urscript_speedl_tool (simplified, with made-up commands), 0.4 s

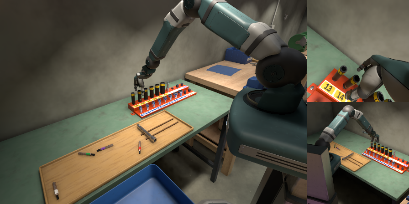R -100 444 929, -6 100 -4, -58 0 82, 46, tips 15 5 125, 15 88 127, 6 44 73. Base. Camera 554, -1 49 87, 100 3 0

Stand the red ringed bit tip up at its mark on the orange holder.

speedl(in_tool([0.034, -0.062, -0.079, 0.05, -0.01, -0.06]), a=5)
rq_move(110)
set_thumb([0.000, -0.027, -0.004])
set_index([0.000, 0.021, -0.005])
set_middle([0.000, 0.000, 0.008])
set_base([0.000, 0.000, 0.000])
